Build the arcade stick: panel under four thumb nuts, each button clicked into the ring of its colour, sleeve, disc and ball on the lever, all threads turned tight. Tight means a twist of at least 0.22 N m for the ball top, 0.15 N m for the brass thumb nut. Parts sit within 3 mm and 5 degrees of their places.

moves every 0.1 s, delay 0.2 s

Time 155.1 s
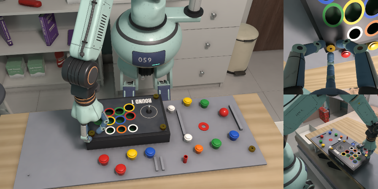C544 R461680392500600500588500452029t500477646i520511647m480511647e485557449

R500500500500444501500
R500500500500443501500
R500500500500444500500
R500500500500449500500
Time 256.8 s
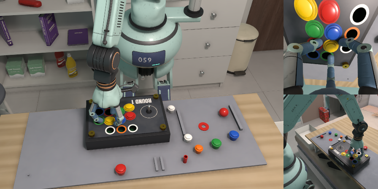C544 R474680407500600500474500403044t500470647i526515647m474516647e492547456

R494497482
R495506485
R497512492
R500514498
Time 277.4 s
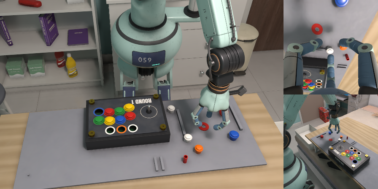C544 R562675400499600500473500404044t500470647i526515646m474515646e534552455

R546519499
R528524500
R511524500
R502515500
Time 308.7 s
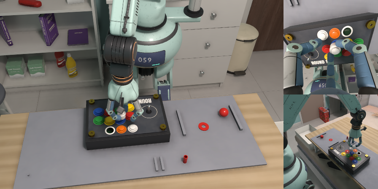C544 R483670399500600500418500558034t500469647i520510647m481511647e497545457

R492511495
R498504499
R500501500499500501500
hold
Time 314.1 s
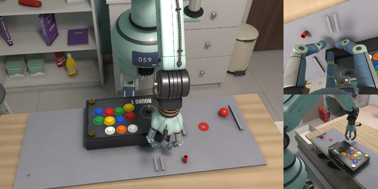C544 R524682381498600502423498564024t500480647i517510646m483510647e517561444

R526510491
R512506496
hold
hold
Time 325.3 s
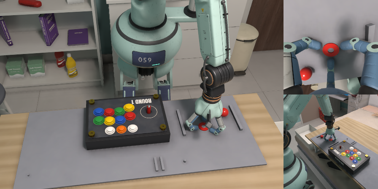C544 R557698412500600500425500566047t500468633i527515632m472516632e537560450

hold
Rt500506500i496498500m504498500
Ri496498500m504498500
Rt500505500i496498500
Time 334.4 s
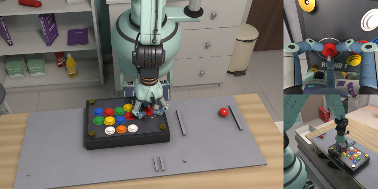C544 R506685418500600500404500530031t500475632i519510632m479511632e508544457

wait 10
Rt500502500m502498499
R500500500t500501500i500499500m500499500
R500493500t500498500i502501500m498501500
R500484500t500496500i504502500m496502500
R500475500t500493500i507505500m494504500
R501471501500498500500t500496500m496503500
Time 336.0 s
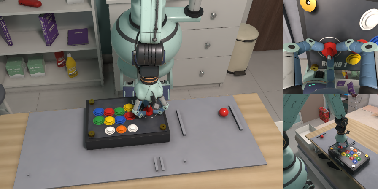C544 R507682418500600500404500530034t500474632i521511632m478512632e508542459

R511479502500491500500t500498500
R525490503501483500500
R541502504501477500500
R551509505500473500500
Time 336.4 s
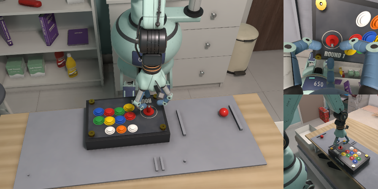C544 R512673419500600500401500517044t500470632i526515632m474515632e510537466

R556512506500469500500
R557512507500466499500
R557513507500465499500
R558513507500465499500
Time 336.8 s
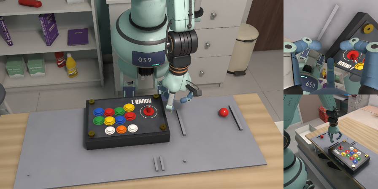C544 R535677421500600500404500472045t500469632i526515632m474515632e522540464

R559513506500465499500
R558513506500466499500
R557513507500469500500
R551512507500474500500
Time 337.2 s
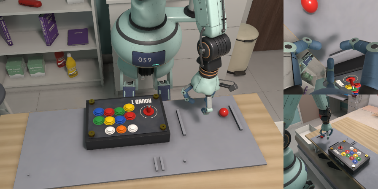C544 R557682424500600500427500432045t500470632i526515632m474515632e532544462

R539512505500480499500
R526510503500486499500
R513506501500493499500
hold
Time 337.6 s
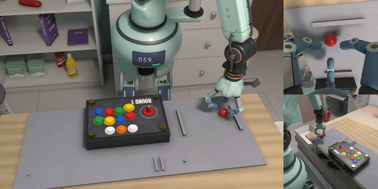C544 R576687426499600500456500410045t500470632i526515632m474515632e545551461

hold
hold
R497508500
R495515500
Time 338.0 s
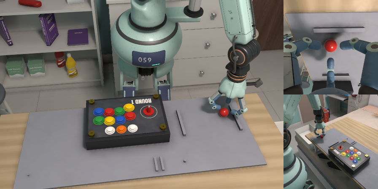C544 R578688426500600500459500409045t500470632i526515632m474515632e547552461

R497518500
R499516500
R500510500
hold
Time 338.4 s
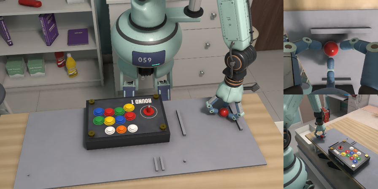C544 R577694426500600500459500409045t500470632i526515632m474515632e548556459

hold
R500500500
Rt500503500i496498500m504498500
hold
Ri496498500
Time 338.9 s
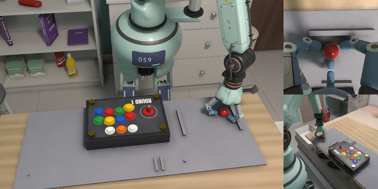C544 R577696426500600500459500409043t500470632i526515632m474514632e549557457

Rt500505500i496498500m504498500
Ri496498500
Rt500504500i496498500m504498500
Rt500501500i498499500m504498500
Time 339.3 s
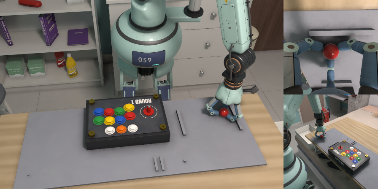C544 R577696426500600500459500409033t500475633i521512633m479512632e549557457

Rt500500499i498499499m501499499
Rt500503498i494497497m505497497
Rt500504497i492496495m506497496
R499499500500498500500i493496496
R495495499500489500500t500505498i493496496m507497497
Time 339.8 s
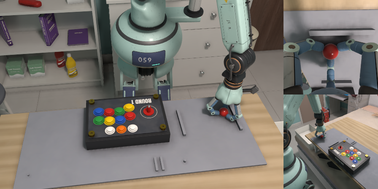C544 R577696426500600500459500409030t500476632i520511632m480511632e549557457

R490490499500478500500
R483487498500470500500m507496497
R475486497500465500500t500506498i492495496m508496496
R469486496500461500500t500506497i491494495m509495495
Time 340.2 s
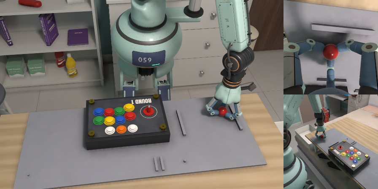C544 R574693426500600500481500402029t500476632i519511632m481511632e545554458

R466486496500457501500t500507497i490494495
R465486496500454501500
R465487496500452501500
R464486495500449501500
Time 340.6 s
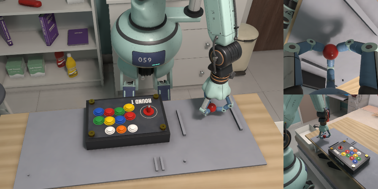C544 R561687424500600500539500408029t500477632i519511632m481511632e536548460

R465486496500448501500
R465486496500447501500
R464486496500446501500
R464486496500448501500
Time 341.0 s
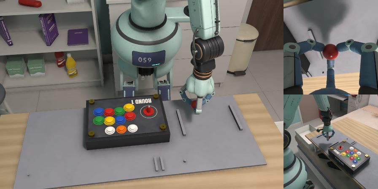C544 R545681423500600500592500460029t500477632i519511632m481511632e526542462

R464487496500448501500
R465487495500451501500
R465486496500453501500
R465486496500456501500
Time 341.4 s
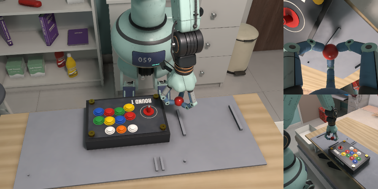C544 R530675421501600500593500536029t500477632i519511632m481511632e517538465

R466487496500458501500
R469489496500462501500
R474492497500468501500
R480495498500476501500
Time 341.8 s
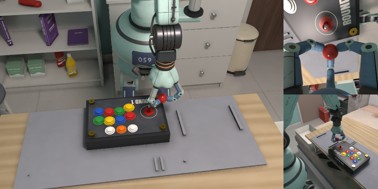C544 R515669419500600500553500585029t500477632i519511632m481511632e511535469

R487499499500485500500
R494500499t500505497i492494495m508496496
R498500499500498501500t500504498i494495496m506497497
hold
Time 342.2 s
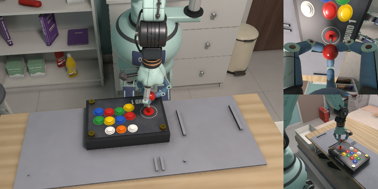C544 R507668419501600500525500597029t500477632i519511632m481511632e508535469

hold
R500508501
R501515501
R501517500
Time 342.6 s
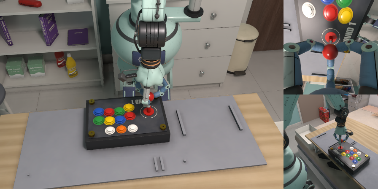C544 R507668418500600500524500597029t500476632i520510632m481511632e508535468

R501514500
R500509501
hold
hold
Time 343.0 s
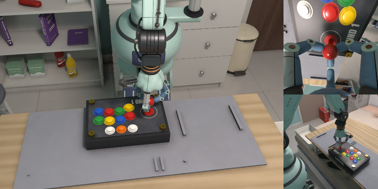C544 R507675419500600500524500597029t500476632i520510632m481511632e508538464

hold
R500501500500503499500
R500503500500509499500
R500503500500529500500
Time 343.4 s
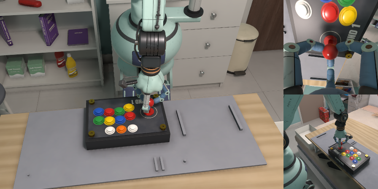C544 R507675419500600500526500597029t500476632i520510632m481511632e508538464

R500501500500548500500t500505498m506496496
R500501500500557500500t500506498i492495496m507495496
R500501500500560500500t500506497i491495495m508494495
R500501500500560500500t500507497i490494495
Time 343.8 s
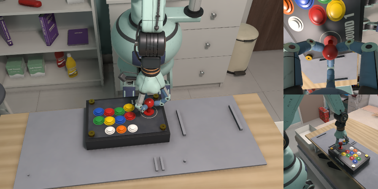C544 R508676418500600500576500565029t500476632i520510632m481511632e508539464

R500501500500559499500
R500501500500560499500i491494495
R500501500500561499500
R500501500500561500500
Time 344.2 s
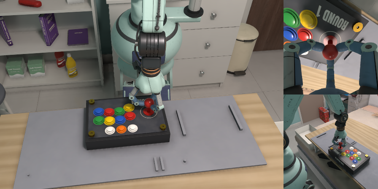C544 R508676418500600500598500482029t500476632i519510632m481510631e508539463

R500501500500561500500
R500501500500561499500
R500501500500560499500
R500501501500559500500
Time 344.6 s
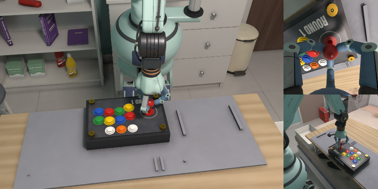C544 R507676418500600500547500412029t500476632i519510632m481510631e508539463

R500501501500560500500
R500501501500561499500
R500501500500560499500
R500501501500559500500
